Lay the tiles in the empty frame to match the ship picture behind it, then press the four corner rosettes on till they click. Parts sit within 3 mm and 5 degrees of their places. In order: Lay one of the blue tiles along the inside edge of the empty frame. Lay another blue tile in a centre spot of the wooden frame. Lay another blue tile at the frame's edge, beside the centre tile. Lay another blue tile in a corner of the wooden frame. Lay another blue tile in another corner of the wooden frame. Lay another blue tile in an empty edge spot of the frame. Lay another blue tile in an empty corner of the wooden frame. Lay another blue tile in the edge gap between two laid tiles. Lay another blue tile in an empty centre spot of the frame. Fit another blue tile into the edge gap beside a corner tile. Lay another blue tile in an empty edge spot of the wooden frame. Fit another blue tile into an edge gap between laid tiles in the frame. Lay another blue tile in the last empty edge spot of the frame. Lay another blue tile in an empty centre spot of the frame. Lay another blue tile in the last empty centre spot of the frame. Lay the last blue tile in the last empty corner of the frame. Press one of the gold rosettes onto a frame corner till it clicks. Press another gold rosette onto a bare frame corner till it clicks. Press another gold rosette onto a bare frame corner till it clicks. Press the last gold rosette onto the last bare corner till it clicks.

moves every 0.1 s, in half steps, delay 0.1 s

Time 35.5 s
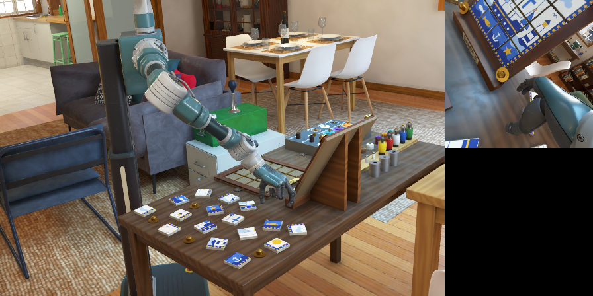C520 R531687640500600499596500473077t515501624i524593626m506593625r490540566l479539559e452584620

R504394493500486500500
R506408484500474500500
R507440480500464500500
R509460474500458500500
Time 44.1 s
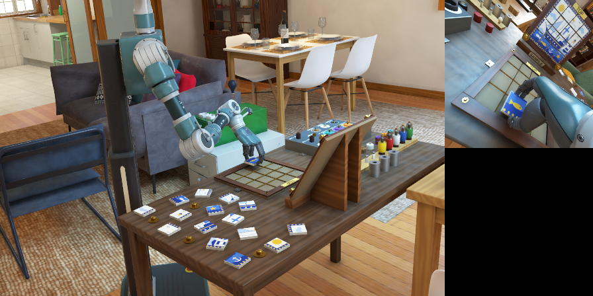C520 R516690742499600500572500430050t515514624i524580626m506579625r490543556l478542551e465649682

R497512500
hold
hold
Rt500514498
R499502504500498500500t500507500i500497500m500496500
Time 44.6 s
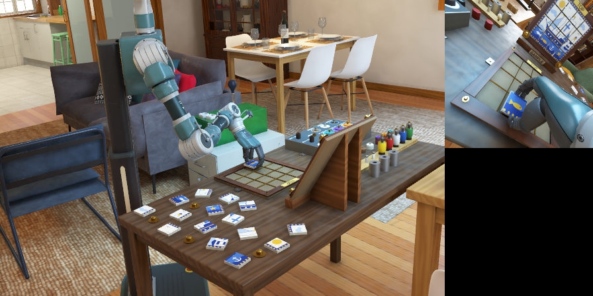C520 R516693742500600500571500430050t515514624i524580626m506579625r490543556l478542551e465649683

R500506506t500499500i500501500m500501500
R500508506500498500500
Rt500499500i500502500m500502500
R499498502t500498500i500502500m500502500
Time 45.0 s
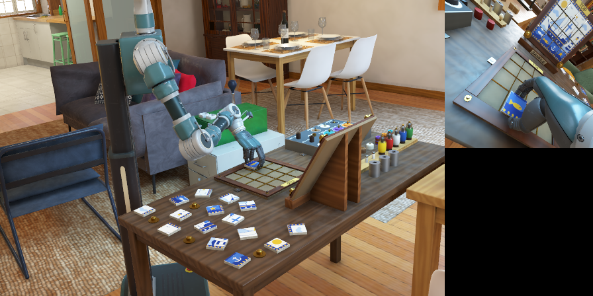C520 R516694742500600500572500431054t515512624i524581626m506581625r490543556l478542551e465649684

R497490500t500497500i500503500m500503500
R500474497500496500500t500492500i500508500m500508500r500499502l500499503
R503460490500490500500i500507500r500498506
R516458463500470500500m500505500r500498504l501498506
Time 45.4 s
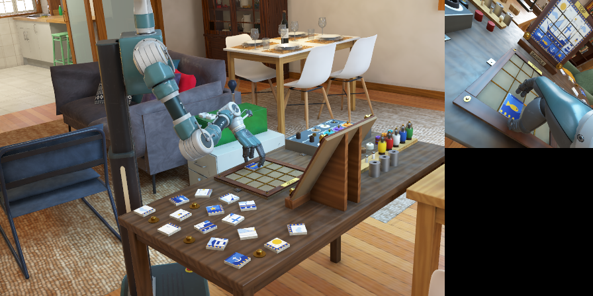C520 R517689742499600500574501433067t515506624i524588626m506588625r490542558l478541553e466648682

R526466436500450500500i500501500r500499507
R536476415500434500500r500499505l500500503e506434361
R539480412500430500500r500499505l500500502e500416355
R536482415498430499500l500500502e492406364
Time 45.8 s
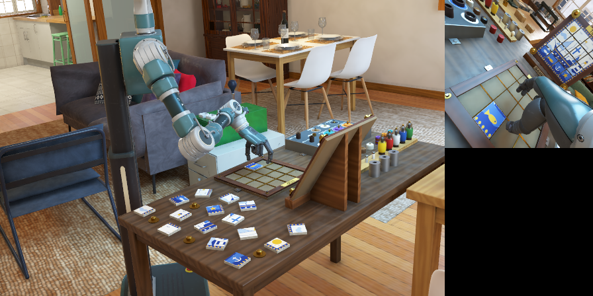C520 R522685729499600500592501461070t515504624i524589626m506589625r490540564l478540557e467641665

R532484422500434497500e485404382
R526488436501446498500
R522490453500460500500
R511494475500480500500
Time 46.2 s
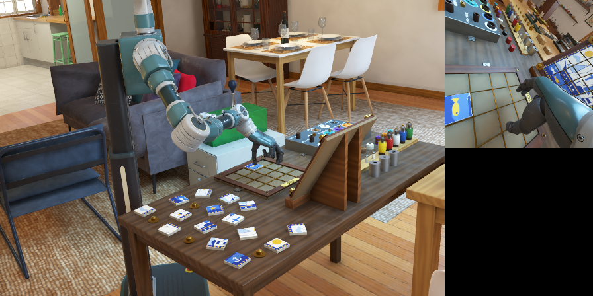C520 R529682714500600500600500502071t515504624i524589626m506589625r490540566l479539559e465623642

hold
hold
R497498503500500500500
hold
hold
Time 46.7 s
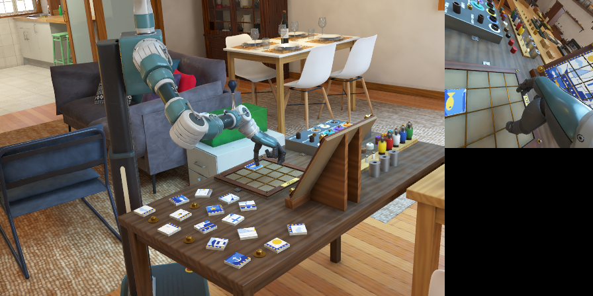C520 R530682712499600500600501508071t515504624i524589626m506589625r490540566l479539559e464619638

B500500497
B501500489
B503500477
B505500463
B507501451
